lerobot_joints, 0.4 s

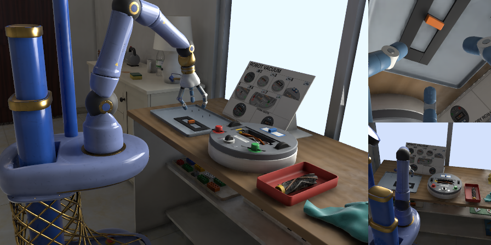R joints -14 12 15 113 -6 44 17, 455 195 868, 19 8 -98, 95 24 20, 76, tips 0 -38 147, 44 25 146, -43 26 147. Torso joints 383. Base. Camera 30 -1174 1271, 26 91 -32, 96 -26 3
{"j1.pos": -13.6, "j2.pos": 11.6, "j3.pos": 14.7, "j4.pos": 113.2, "j5.pos": -5.8, "j6.pos": 44.0, "j7.pos": 17.0, "grip.pos": 54, "thumb_x.pos": 0.0, "thumb_y.pos": -37.5, "thumb_z.pos": 146.9, "index_x.pos": 43.7, "index_y.pos": 25.3, "index_z.pos": 146.4, "middle_x.pos": -43.4, "middle_y.pos": 25.6, "middle_z.pos": 146.9, "t1.pos": 383.3, "forward.pos": 0.0, "left.pos": 0.0, "turn_left.pos": 0.0}

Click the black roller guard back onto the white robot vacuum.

{"j1.pos": -15.8, "j2.pos": 13.8, "j3.pos": 15.7, "j4.pos": 113.0, "j5.pos": -5.7, "j6.pos": 43.2, "j7.pos": 20.3, "grip.pos": 53, "thumb_x.pos": 0.0, "thumb_y.pos": -37.5, "thumb_z.pos": 146.8, "index_x.pos": 43.8, "index_y.pos": 25.1, "index_z.pos": 146.0, "middle_x.pos": -43.3, "middle_y.pos": 25.5, "middle_z.pos": 147.0, "t1.pos": 383.3, "forward.pos": 0.0, "left.pos": 0.0, "turn_left.pos": 0.0}
